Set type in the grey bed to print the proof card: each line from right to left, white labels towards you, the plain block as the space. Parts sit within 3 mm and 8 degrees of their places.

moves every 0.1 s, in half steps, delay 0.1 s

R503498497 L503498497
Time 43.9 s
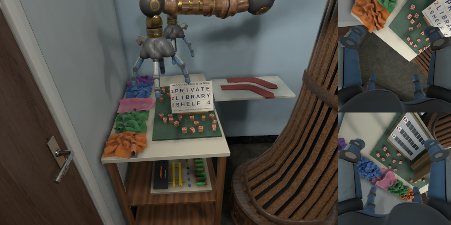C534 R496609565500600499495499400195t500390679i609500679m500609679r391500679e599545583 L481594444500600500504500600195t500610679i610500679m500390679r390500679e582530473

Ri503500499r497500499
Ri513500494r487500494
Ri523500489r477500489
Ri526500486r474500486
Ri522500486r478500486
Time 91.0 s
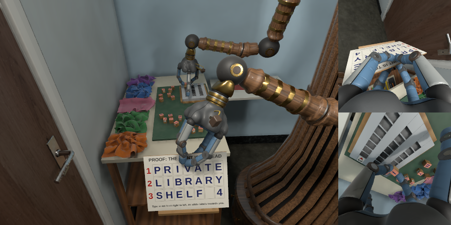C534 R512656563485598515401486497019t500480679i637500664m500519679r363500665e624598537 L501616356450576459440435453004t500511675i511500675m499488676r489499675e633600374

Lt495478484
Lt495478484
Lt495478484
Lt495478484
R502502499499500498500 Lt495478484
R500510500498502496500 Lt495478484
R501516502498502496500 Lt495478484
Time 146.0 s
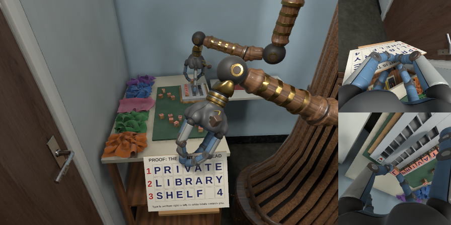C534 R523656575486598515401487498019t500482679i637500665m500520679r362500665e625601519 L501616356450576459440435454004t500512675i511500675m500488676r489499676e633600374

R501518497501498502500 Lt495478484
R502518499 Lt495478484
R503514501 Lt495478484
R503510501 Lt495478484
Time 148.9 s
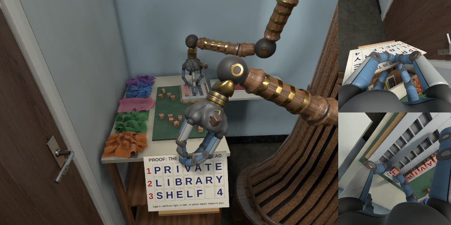C534 R523663576499600499400499498026t500476679i637500665m500521677r362500665e619598535 L502616356450576459440435454004t500512675i511500675m500488676r489499676e633600374

R500492500 Lt495478484
R500484500m499508504 Lt495478484
R502474499m499507503 Lt495478484
R503466497 Lt495478484
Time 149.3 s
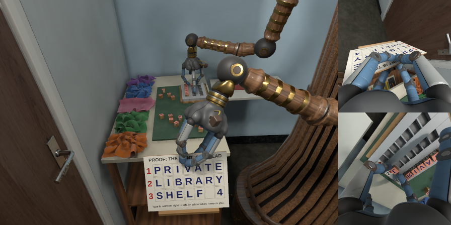C534 R523661576499600499400499498032t500475679i637500665m500527680r362500665e619598535 L501616356450576459440435454004t500512675i511500675m500488676r489499676e633600375

R504466480i503500497m500498499r497500498 Lt495478484
R508472459499502498500i506500495m501495498r494500495 Lt495478484
R515482425i507500494r494500495 Lt495478484
R519492397500502500500i506500495r495500496 Lt495478484
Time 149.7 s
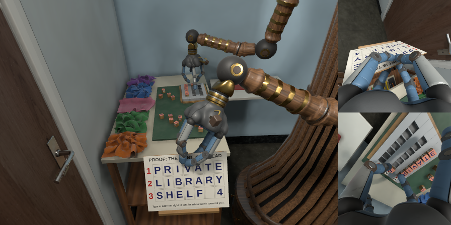C534 R524655570499600499400499499031t500475679i640500662m500526680r359500662e619598533 L502616356450576459440435454004t500512675i511500675m500488676r489499676e633600374

R521500381500504500500t500501499i504500497m500498499r497500497 Lt495478484
R520500379 Lt495478484
R520500379502502499500i501500499m500499500r498500498 Lt495478484
R521500381501504497500r495500496 Lt495478484
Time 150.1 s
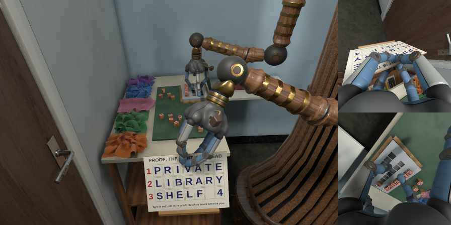C534 R528654544499600500400499501028t500476678i646500658m500524679r358500661e625601515 L502616356450576459440435453004t500512675i511500675m500488676r489499676e633600374

R522500383499504498500e527498429 Lt495478484
R521500383r497500497e526494427 Lt495478484
R521498381500502500500 Lt495478484
R521498381500504500500 Lt495478484
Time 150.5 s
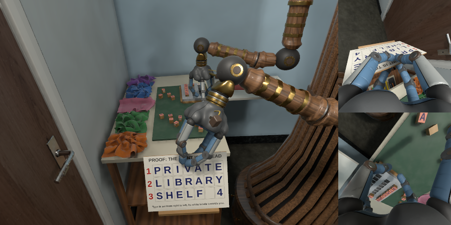C534 R532655518500600500400500503028t500476678i646500658m500524679r354500657e632601498 L501616356450576459440435453004t500512675i511500675m500488676r489499676e633600374

R521500383 Lt495478484
R521500383498502501500e526490455 Lt495478484
R521506383498504501500e523490454 Lt495478484
R521512383499504498500e519490460 Lt495478484
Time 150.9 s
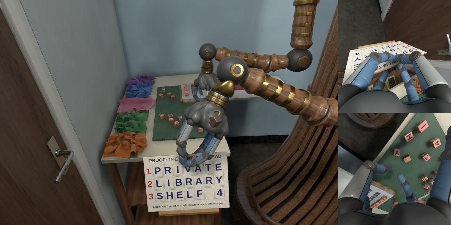C534 R536655491500600500400500506028t500476678i646500658m500524679r354500657e639599486 L501616356450576459440435453004t500512675i511500675m500488676r489499676e633600374

R521518387e516490467 Lt495478484
R519520392498502501500 Lt495478484
R516518418498502501500 Lt495478484
R511512451 Lt495478484
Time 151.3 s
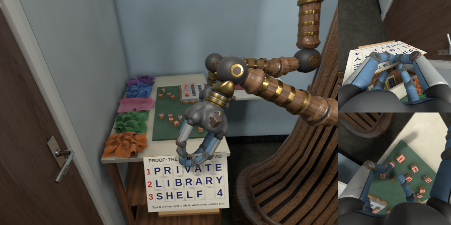C534 R540659466500600500400500508028t500476678i646500657m500524679r354500657e643596478 L501616356450576459440435453004t500512675i511500675m500488676r489499676e633600375

R505508478 Lt495478484
R503504492 Lt495478484r534515471
Lt495478484
Lt495478484
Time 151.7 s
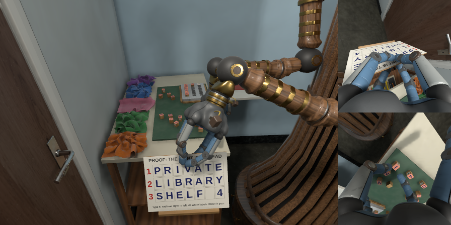C534 R541660462501600500400501509028t500476678i646500657m500524679r354500657e644596476 L501616356450576459440435453004t500512675i511500675m500488676r489499676e633600375

Lt495478484
Lt495478484
Lt495478484
Lt495478484
Lt495478484
R502498504 Lt495478484
Lt495478484
R503500503 Lt495478484
Lt495478484
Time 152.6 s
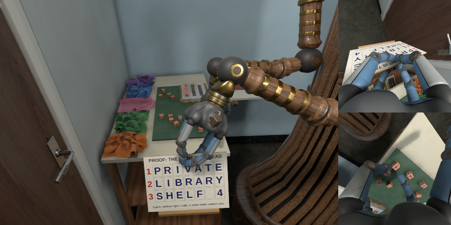C534 R541660462500600500400500508028t500476678i646500657m500524679r354500657e644596476 L501616356450576459440435453004t500512675i511500675m500488676r489499676e633600375

Lt495478484
R503502501500502500500 Lt495478484
R500512496 Lt495478484
R499520494501500502500 Lt495478484
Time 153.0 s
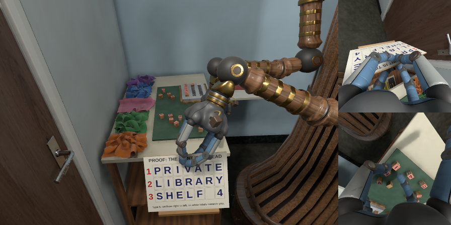C534 R541661462500600500400501509028t500476678i646500657m500524679r354500657e644596476 L501616356450576459440435453004t500512675i511500675m500488676r489499676e633600375

R501524497501500502500 Lt495478484
R502520499 Lt495478484
R503514501 Lt495478484
R501508502 Lt495478484
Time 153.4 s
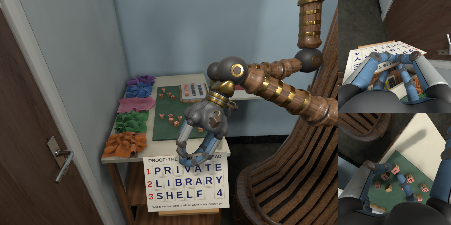C534 R541666461500600500400500509028t500476678i646500657m500524679r354500657e644596476 L501616356450576459440435453004t500512675i511500675m500488676r489499676e633600375

R501504502 Lt495478484
Lt495478484
Lt495478484
Lt495478484
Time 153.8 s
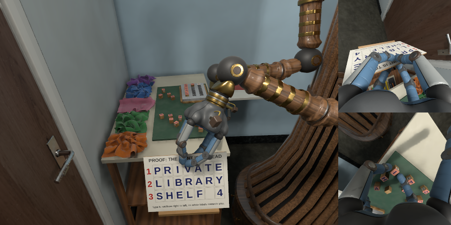C534 R541667461500600500400500509028t500476678i646500657m500524679r354500657e644596477 L501616356450576459440435453004t500512675i511500675m500488676r489499676e633600375

Rt500504501m500495500 Lt495478484
Lt495478484
Rt500505500m500494500 Lt495478484
Rt500506500m500494500 Lt495478484
Rt500506500m500494500 Lt495478484
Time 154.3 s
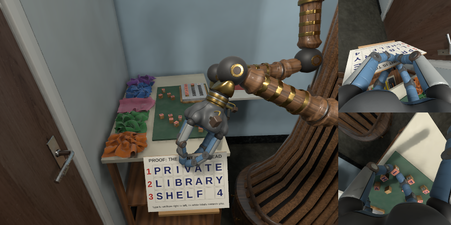C534 R541667461500600500400500509018t500481679i646500657m500519679r354500657e644596477 L501616356450576459440435453004t500512675i511500675m500488676r489499676e633600375

Rt500501500m500497500 Lt495478484
Rt500502498i498500502m500496497r503500502 Lt495478484
Ri496500504r506500505 Lt495478484m517538465
R503496501i495500505r506500505 Lt495478484
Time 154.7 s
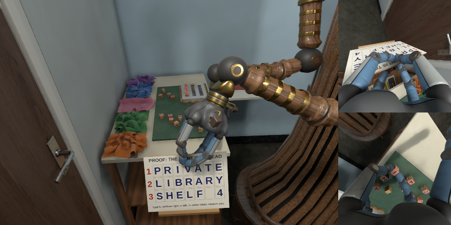C534 R541667461500600500400500509015t500483679i645500658m500517680r356500659e644596477 L501616356450576459440435453004t500512675i511500675m500488676r489499676e633600375

R503484503i494500505 Lt495479484
R503472503i497500502r504500503 Lt495479484
R501462502e497498493 Lt495478484
R496460506i498500501r503500502 Lt495478484
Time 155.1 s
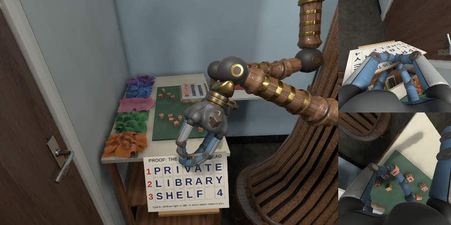C534 R541663461500600500400500509015t500483679i639500663m500517679r361500663e644596476 L501616356450576459440435453004t500512675i511500675m500488676r489499676e633600375

R482462519 Lt495478484
R468470536 Lt495479484
R451482553 Lt495479484
R443494563e436514553 Lt495478484
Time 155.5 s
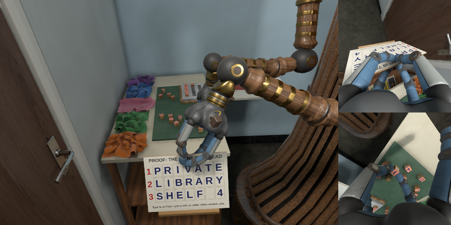C534 R535655466500600500400500509015t500483679i637500664m500517679r363500664e640596478 L502616356450576459440435453004t500512675i511500675m500488676r489499676e633600375

R448502561e444512552 Lt495478484
R458510552498500501500e458504523 Lt495478484
R461512544e466494483 Lt495479484
R463512539e468486458 Lt495479484
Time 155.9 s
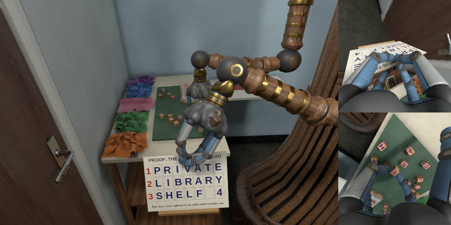C534 R524657478501600500400501509015t500483679i637500664m500517679r363500664e628599487 L501616356450576459440435454004t500512675i511500675m500488676r489499676e633600375

R470510531e471484456 Lt495479484
R479514522 Lt495478484
R492526512 Lt495479485
R500530504 Lt495479484
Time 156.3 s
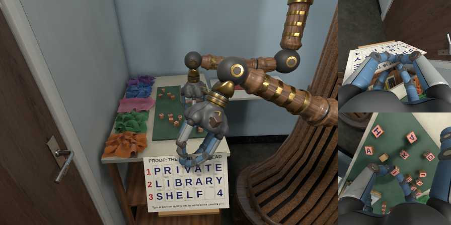C534 R518660484501600500400501509015t500483679i637500664m500517679r363500664e622596479 L501616356450576459440435453004t500512675i511500675m500488676r489499676e633600374

R503528501 Lt495479484
R503522501 Lt495479484
R503516501 Lt495479485
R503510501 Lt495479485
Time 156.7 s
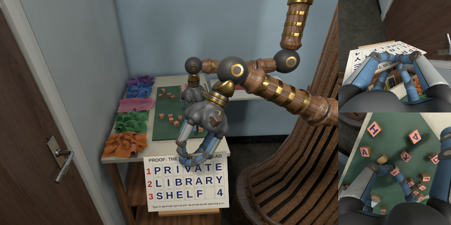C534 R518666484500600500400500509015t500483679i637500664m500517679r363500664e622596480 L502616356450576459440435453004t500512675i511500675m500488676r489499676e633600374

Lt495479485
Lt495479484
Lt495479484
Lt495479484
Rt500502499m500498499 Lt495479485
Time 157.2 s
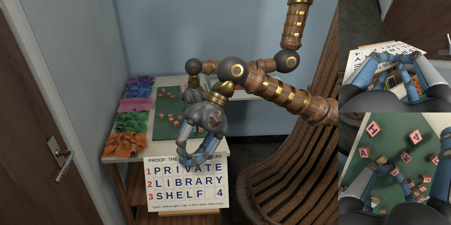C534 R518667484500600500400500509015t500483679i637500664m500517679r363500664e622596480 L501616356450576459440435453004t500512675i511500675m500488676r489499676e633600374

Rt500501500m500499500 Lt495479485
Rt500499500m500501500 Lt495479485
Rt500498500m500502500 Lt495479485
Rt500497500 Lt495479485
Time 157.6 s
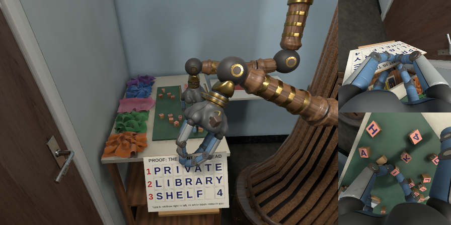C534 R518667484500600500400500509016t500482679i637500664m500518679r363500664e622596480 L501616356450576459440435453004t500512675i511500675m500488676r489499676e633600374

Rt500497500m500503500 Lt495479485
Rt500495500i503500498m500505500r497500498 Lt495479485
Ri506500496r494500496 Lt495479485
Ri506500495r493500495 Lt495479485
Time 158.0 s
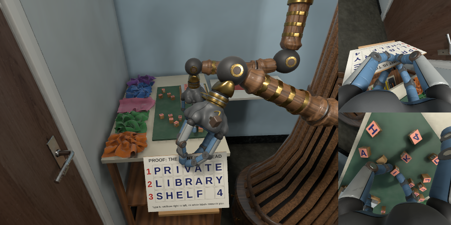C534 R518667484500600500400500509025t500478679i639500663m500522679r362500663e622596480 L501616356450576459440435453004t500512675i511500675m500488676r489499676e633600374

Ri504500496r495500496 Lt495479485
R501496502i502500498 Lt495479485
R501488502i503500497r498500498 Lt495479485
R503478501i503500497 Lt495479485
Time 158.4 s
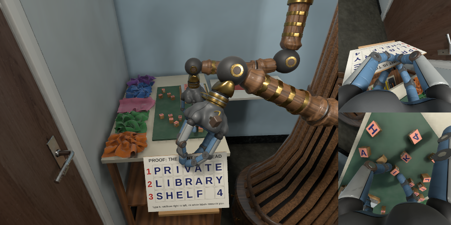C534 R518667484500600500400500509028t500476679i641500662m500524679r355500659e622596480 L501616356450576459440435453004t500512675i511500675m500488676r489499676e633600374

R503468501i503500497 Lt495479485
R503462503500506500500i503500497 Lt495479485
R503464503500520500500i503500497 Lt495479485
R504468500500540500500 Lt495479485
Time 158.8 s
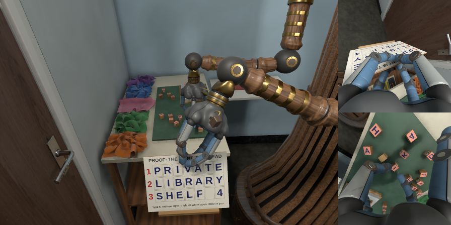C534 R518659484500600500401500516028t500476679i638500664m500524679r354500658e622595477 L501616356450576459440435453004t500512675i511500675m500488676r489499676e633600374

R504472498500564500500e492480444 Lt495479485
R504480500500580500500 Lt495479485
R505488502500586500500 Lt495479485r534516471
R506498499500588500500i506500495 Lt495479485
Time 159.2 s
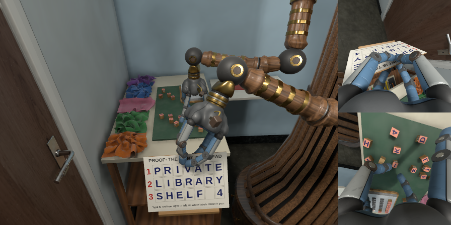C534 R518655484499600499420500560028t500476679i637500665m500524679r354500658e621592467 L501616356450576459440435453004t500512675i511500675m500488676r489499676e633600374

R506508499502586499500 Lt495479485
R505516502502584499500 Lt495479485
R505520502502584499500i505500496 Lt495479485
R504518500501572502500i505500496 Lt495479485
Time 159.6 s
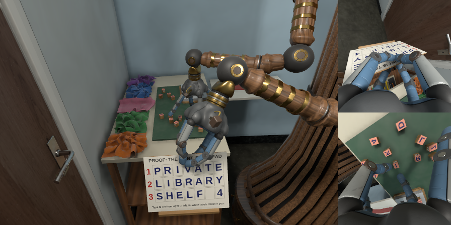C534 R519657484500600499474501597028t500476679i640500663m500524679r354500658e618583451 L501616356450576459440435453004t500512675i511500675m500488676r489499676e633600374

R503514501501548502500i505500496 Lt495479485
R503510501502528499500i504500496 Lt495479485
R503504503502512499500 Lt495479485
R503500501501504502500 Lt495479485
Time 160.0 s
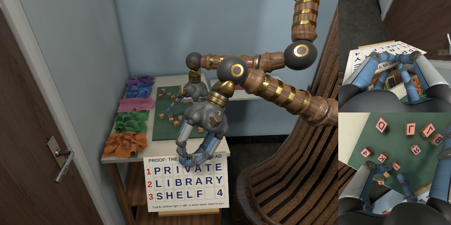C534 R519660483500600500508500600028t500476679i645500659m500524679r354500658e615577444 L501616356450576459440435453004t500512675i511500675m500488676r489499676e633600374

Lt495479485
Lt495479485
Lt495479485
Lt495479485
R501504502 Lt495479485
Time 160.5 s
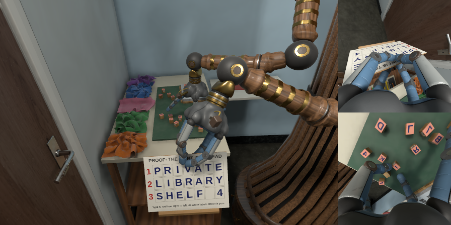C534 R519660483500600500509500600028t500476679i646500658m500524679r354500658e615577443 L501616356450576459440435453004t500512675i511500675m500488676r489499676e633600374

R495514504 Lt495479485
R492522506499502498500 Lt495479485
R495524504 Lt495479485
R499520503 Lt495479485
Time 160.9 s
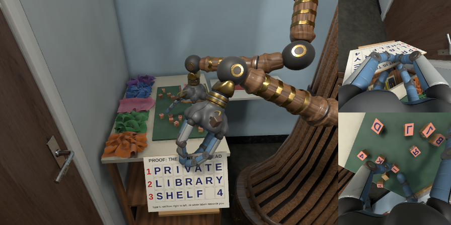C534 R518665484501600500509500600028t500476679i646500658m500524679r354500658e613577445 L501616356450576459440435453004t500512675i511500675m500488676r489499676e633600374

R503514503 Lt495479485
R503508503 Lt495479485
R503504501 Lt495479485
Lt495479485
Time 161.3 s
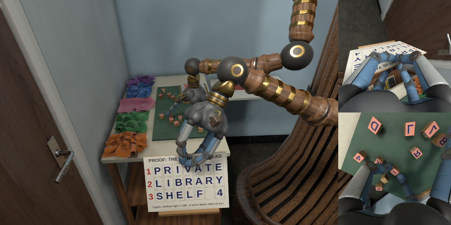C534 R518667484501600500509500600028t500476679i646500658m500524679r354500658e613578446 L502616356450576459440435453004t500512675i511500675m500488676r489499676e633600374

Lt495479485
Lt495479485
Rt500505500m500495500 Lt495479485
Rt500506500m500494500 Lt495479485
Rt500506500 Lt495479485i465481469
Rt500506499m500494499 Lt495479485
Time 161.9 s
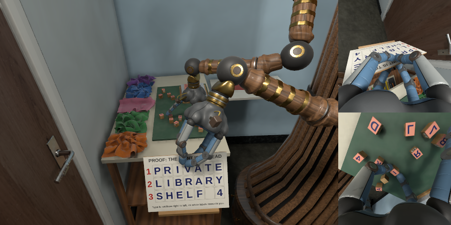C534 R518667484501600500509500600022t500480679i646500658m500521679r354500658e613578446 L501616356450576459440435453004t500512675i511500675m500488676r489499676e633600374

Rt500503498i499500501m500495497r501500501 Lt495479485
Ri496500504r504500504 Lt495479485
R501496502i494500505m500496497r506500505 Lt495479485
R501486502i494500505 Lt495479485
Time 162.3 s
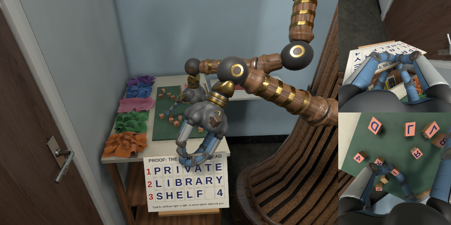C534 R518667484501600500509500600018t500481679i644500659m500519679r356500659e613578446 L501616356450576459440435453004t500512675i511500675m500488676r489499676e633600374

R503474501 Lt495479485
R503462501i497500502r503500502 Lt495479485
R502456510500496500500e502500499 Lt495479485
R504460529501484502500 Lt495479485
